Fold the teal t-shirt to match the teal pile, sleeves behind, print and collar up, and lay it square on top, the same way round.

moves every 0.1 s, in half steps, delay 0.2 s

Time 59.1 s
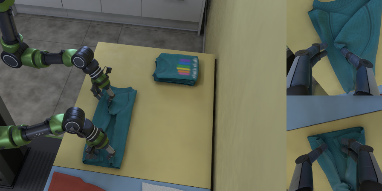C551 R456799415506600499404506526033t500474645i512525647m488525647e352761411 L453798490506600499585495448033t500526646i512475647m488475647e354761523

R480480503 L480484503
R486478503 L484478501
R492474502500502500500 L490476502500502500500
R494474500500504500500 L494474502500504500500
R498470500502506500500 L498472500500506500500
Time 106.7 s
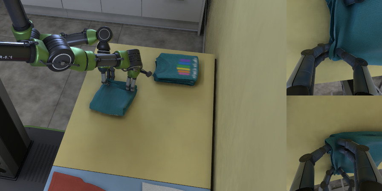C551 R485804512487599491474488404007t500488644i512513645m488512645e422703463 L456804520512598487473491404004t500511643i512490645m488489646e369751532

Rt500515492i500486494m500486494 L498502500
Ri500487495 Lm500516493
L498504500
Rm500486494
L498502498
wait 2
L498504500
hold
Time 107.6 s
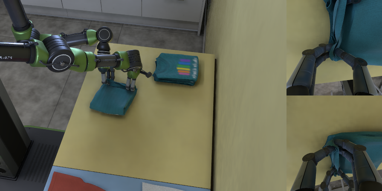C551 R484804511487599491473488404000t500495640i512508643m488507644e421703463 L456804520513598487473491404001t500509642i512491645m488491645e369751532

hold
L498502500
hold
hold
hold
L498504498
hold
L498502498
hold
hold
L498504500
hold
hold
L498502500
hold
hold
hold
hold
hold
hold
hold
hold
hold
hold
L498504498
hold
L498502498
hold
Ri500487494
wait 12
R498494500e488522494 L496496498
R496486498 L496488496
R494480494 L494480494
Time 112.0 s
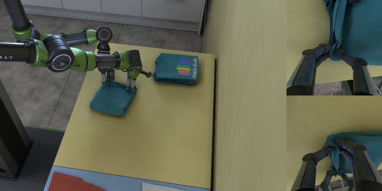C551 R484804511487599491474488404000t500495640i512508644m488507644e421704462 L456804520512598488473491404001t500509642i512491645m488491645e368751532

R492476492 L494476492
R492474490t500515492 L494474492
R492474490 L494476490500500502500
R494476490 L494478490
R494476490 L496478488
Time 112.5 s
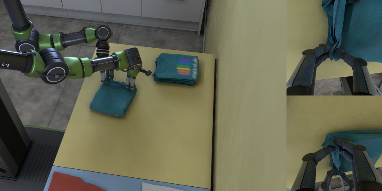C551 R484800510487599491474488404000t500495641i512507644m488507644e415715459 L456800519512598488473491404001t500509642i512491645m488491645e368751532

R494478488 L494478488
R493478486 L495478486
R493478486 L493478484
R493478486 L493480484
L494486488
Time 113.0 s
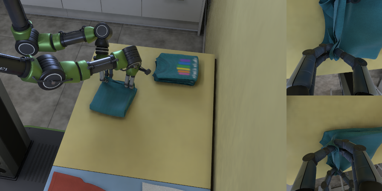C551 R483796508488599491473488404000t500495641i512507644m488507644e411720456 L455796516512599488473491404000t500509642i512492645m488491645e367751532

R496490494
hold
R498498498
hold
hold
hold
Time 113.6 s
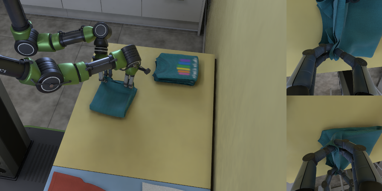C551 R483794507487599491474488404000t500495641i512507644m488507644e409722454 L454794515511599487473491404000t500509642i512492645m488491645e367751532

hold
R500498500
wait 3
Lt500483493m500493502
Lm500488502
Lm500488501
Lm500489500
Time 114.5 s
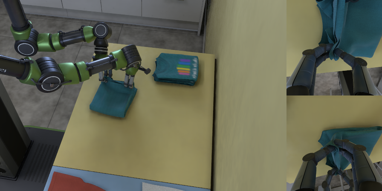C551 R483794507487599491474488404000t500495641i512507644m488507644e410722455 L454794515511599487473491404000t500508642i512492645m488489646e367751532

Lt500487493m500488500
Lm500487500
Lm500489500
hold
hold
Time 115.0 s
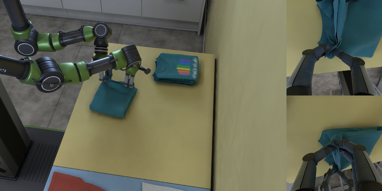C551 R483794507487599491474488404000t500495641i512507644m488507644e410722455 L454794515512599487473491404007t500504641i512491645m488469647e367751532

hold
hold
Lm500514500
hold
Lm500516498
Lm500516497
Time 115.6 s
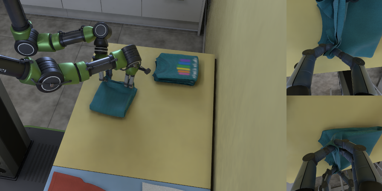C551 R483794507487599491474488404000t500495641i512507644m488507644e410722455 L454794515512599487473491404007t500504641i512491645m488469647e367751532

Lm500515497
Lm500514497
Lm500514496
Lm500514496
Lm500514495
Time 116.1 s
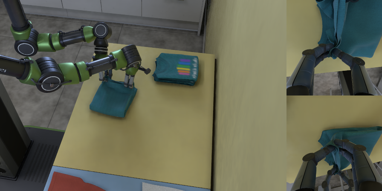C551 R483794507487599491474488404000t500495641i512507644m488507644e410722455 L454794515511599487473491404000t500504642i512491645m488486645e367751532

hold
hold
R494492492 L494490492
R491484484 L491482484
R489478478 L487478477
R487476475500498502500 L487476475
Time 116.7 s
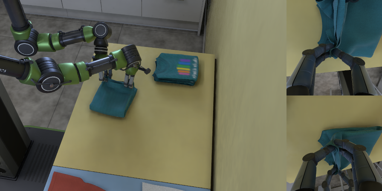C551 R483793506487599491474488404000t500495641i512507644m488507644e409723454 L454793514511599487473491404000t500504642i512491645m488489645e367751532

R487474475 L487476475
R487476475500500502500 L487476475
R489476476 L489476476
R489476476 L489476476
R489476476 L489476476
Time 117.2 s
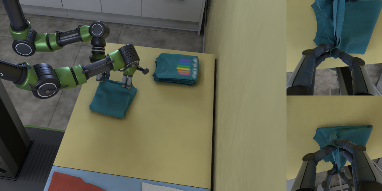C551 R481789502487599491474488404000t500495641i512507644m488507644e406727451 L452789509512599488473491404000t500504642i512491645m488489645e365751532

R489474474 L489476474
R491474474500500502500 L489474474500500502500
R491472474 L491472474
R491472474 L491472474
R491476474 L491474474
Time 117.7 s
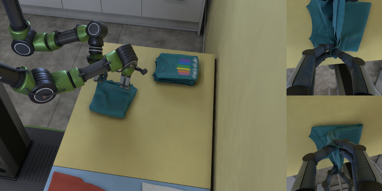C551 R479783496486599491474488404000t500495641i512507644m488507644e403730448 L450783504511599488473491404000t500504642i512491645m488489645e365751532

R489480472 L489478474
R489482472500500502500 L489480472
R489488470 L489488470
R489494470 L489492470
R491500474 L489498474
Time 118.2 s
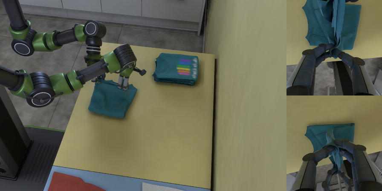C551 R477779491485599491474488404000t500495641i512507644m488507644e402732445 L448779498511599488473491404000t500504642i512491645m488489645e365751532

R495504482 L491504480
R498510494500500502500 L494510492502502500500
R500514506 L500514502
R503518516 L503518514
R505522522 L505522520500500502500
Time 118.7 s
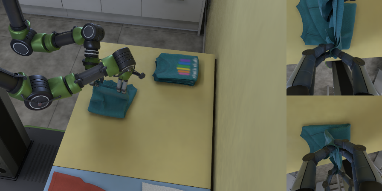C551 R476780488484598491474488404000t500495641i512507644m488507644e400734443 L447780495510599488473492404000t500504642i512491645m488489645e364751532

R507524524 L507526524
R505526526 L507526526
R507526528 L507526528
R507524526502500500500 L507526528
R507524524 L505524526
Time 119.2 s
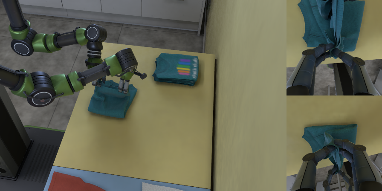C551 R477785492484598491474487404000t500495641i512507644m488507644e402732445 L449785499509599488472491404000t500504642i512491645m488489645e365751532

R505524522 L505524524
R505522522500500500500 L505522522
R503520522 L505522522502500500500
R505520522 L505522522
R505520522 L505522522
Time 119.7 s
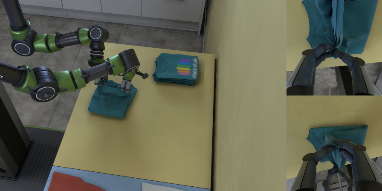C551 R479791498483598491475487404000t500495641i512507644m488507644e406728449 L451791505509599488473491404000t500504642i512491645m488489645e365751532

R505522522 L505522520
R505520522502500500500 L505522522
R505520522502500502500 L505520522
R505520522 L505520524
R507518524 L505520524
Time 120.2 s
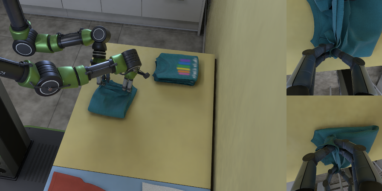C551 R481796503482598492475487404000t500495641i512507644m488507644e410723453 L452796510509599489472492404000t500504642i512491645m488489645e366751532

R505516522500500500500 L505518522
R503510516 L503512516502500502500
hold
hold
hold
